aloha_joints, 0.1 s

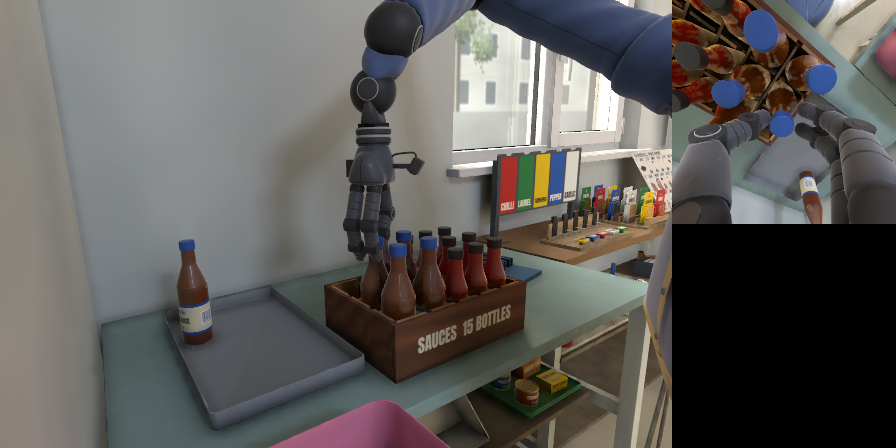R joints 128 23 -116 127 -60 21 98, 573 -20 198, 0 3 -100, -8 100 3, 33, tips 0 -29 177, 15 26 178, -15 26 178. Torso joints 573. Base. Camera 261 600 387, 52 -83 -21, -85 -52 -4
[2.227, 0.397, -2.028, 2.217, -1.043, 0.361, 1.704, 0.21, 0.000, -0.029, 0.177, 0.015, 0.026, 0.178, -0.015, 0.026, 0.178, 0.573, 0.000, 0.000, 0.000]

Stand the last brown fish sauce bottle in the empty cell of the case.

[2.235, 0.400, -2.022, 2.214, -1.048, 0.374, 1.702, 0.23, 0.000, -0.031, 0.177, 0.015, 0.029, 0.178, -0.015, 0.029, 0.178, 0.573, 0.000, 0.000, 0.000]
